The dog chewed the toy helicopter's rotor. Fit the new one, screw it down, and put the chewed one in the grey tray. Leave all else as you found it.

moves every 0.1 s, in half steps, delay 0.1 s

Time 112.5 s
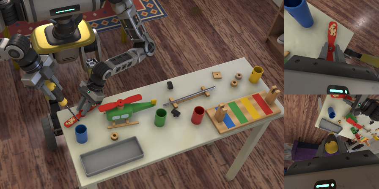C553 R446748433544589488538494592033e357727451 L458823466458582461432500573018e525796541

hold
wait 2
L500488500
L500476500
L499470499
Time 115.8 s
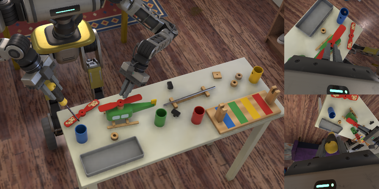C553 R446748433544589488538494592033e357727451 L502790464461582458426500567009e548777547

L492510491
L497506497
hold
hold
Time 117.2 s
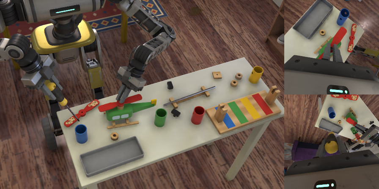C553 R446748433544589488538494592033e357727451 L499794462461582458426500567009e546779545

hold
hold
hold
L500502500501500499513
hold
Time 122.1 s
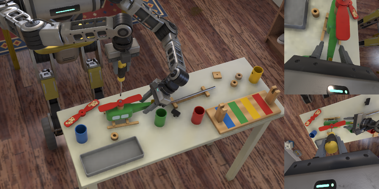C553 R500748463500600500593500537033e430709464 L524813469438577484475500597050e548777549

L500500500500500500460
L500500500500500500460
L500500500500500500479
hold
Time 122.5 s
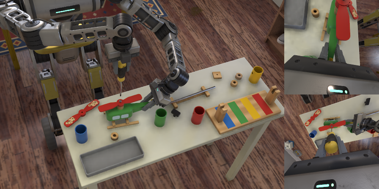C553 R500748463500600500593500537033e430709464 L524813469438577484475500597021e548777549

hold
R499516501
R499532501
R500534503
R500528503
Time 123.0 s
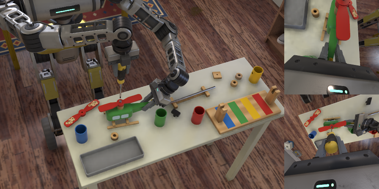C553 R500753463500600500593500537033e429711463 L524813469438577484475500597021e548777549

R500522500
R500516500
R500508500
hold
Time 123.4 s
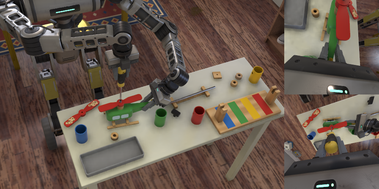C553 R500757463500600499593500537033e429714462 L524813469438577484475500597021e548777549

hold
R500504500501544501500e500494503
R500506500501590501500
R499504501500606500500
R500504503500606500500
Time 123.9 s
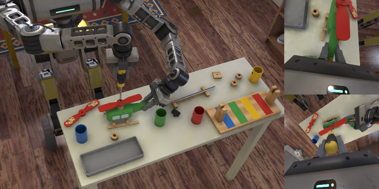C553 R500757463500600500600500504033e429712462 L524813469438577484475500597021e548777549

R501504501500606500500
R501504501500606500500
R500504500501606499500
R500504500501606499500
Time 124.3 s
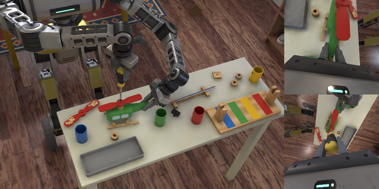C553 R500757463500600499572500431033e429711463 L524813469438577484475500597021e548777549

R503504500500606500500
R503504500500606500500e501486507
R501504499500606500500
R500504500500606500500
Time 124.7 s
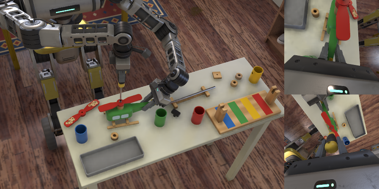C553 R500757463499600500499500400033e429708464 L524813469438577484475500597021e548777549

R500504500500606500500
R500504500500606500500
R500504500500606500500
R500504500499606501500
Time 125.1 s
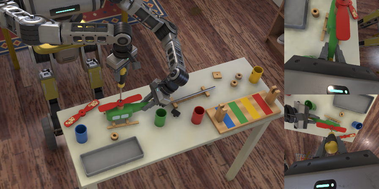C553 R500758463500600500427500431033e428706465 L524813469438577484475500597021e548777549

R500504500499606501500
R500504500500606500500
R500504500500606500500
R500504500499606501500e502482514
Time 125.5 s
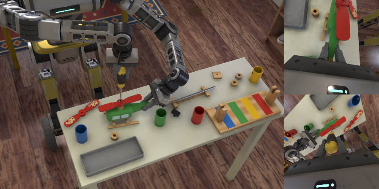C553 R500758463500600500400500505033e428703466 L524813469438577484475500597021e548777549

R500504500499606501500
R500504500500606500500
R499504499500606500500
R500502500499598501500
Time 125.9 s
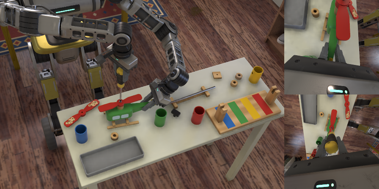C553 R500758463500600500435500576033e428699469 L524813469438577484475500597021e548778549

R500496500499562501500
R500488500500514500500
R500488500500460500500
R500494500500418500500
